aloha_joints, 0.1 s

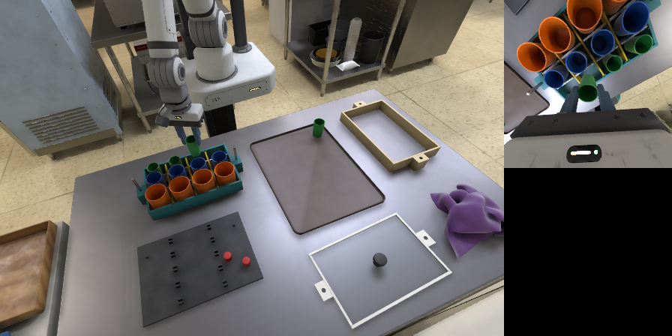R joints 28 20 135 1 25 1, 382 -173 125, 0 1 -100, -50 -87 -1, 35. Torso joints 493. Base. Camera 990 -162 649, -62 17 -76, 35 93 -7
[0.495, 0.348, 2.351, 0.013, 0.442, 0.013, 0.32, 0.493, 0.000, 0.000, 0.000]

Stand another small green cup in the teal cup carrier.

[0.501, 0.379, 2.358, 0.001, 0.402, 0.017, 0.20, 0.493, 0.000, 0.000, 0.000]
